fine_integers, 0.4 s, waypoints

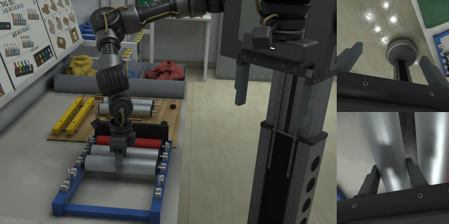R 475 -259 55, 0 0 -100, -74 -67 0, 49. L 564 288 452, 0 0 -100, 0 -100 0, 110. Base. Camera 1097 598 691, -64 -66 -39, -73 68 3
47509,-25910,5515,-28711,12739,8,4924,56396,28759,45207,-31415,-7,4,11000,0,0,0

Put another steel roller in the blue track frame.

47525,-25909,5298,-28721,12729,-6,6424,56399,28733,45226,-31415,-7,5,11000,-2,-16,-2
